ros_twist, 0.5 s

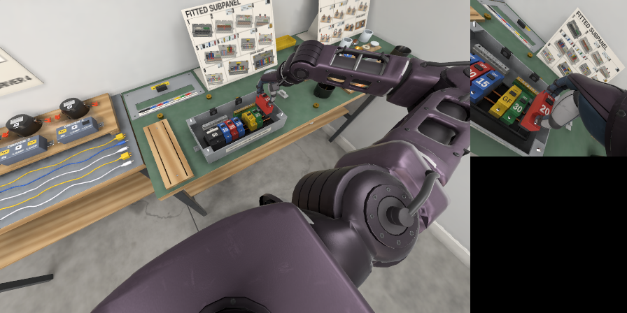R 437 -351 985, 0 0 -100, 100 0 0, 39, tips 12 13 104, 20 65 105, 5 65 105, -8 35 47, -18 35 42. Base. Camera 105 -36 1379, 41 -23 -88, -50 -87 0

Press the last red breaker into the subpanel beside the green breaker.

twist: {linear: {x: 0.000, y: -0.003, z: -0.062}, angular: {x: -0.01, y: 0.00, z: 0.01}}
gripper: {position: 0.025}
thumb: {thumb_x: 0.000, thumb_y: 0.000, thumb_z: 0.000}
index: {index_x: 0.000, index_y: 0.000, index_z: 0.000}
middle: {middle_x: 0.000, middle_y: 0.000, middle_z: 0.000}
ring: {ring_x: 0.000, ring_y: 0.000, ring_z: 0.000}
little: {little_x: 0.000, little_y: 0.000, little_z: 0.000}
cmd_vel: {linear: {x: 0.000, y: 0.000}, angular: {z: 0.000}}
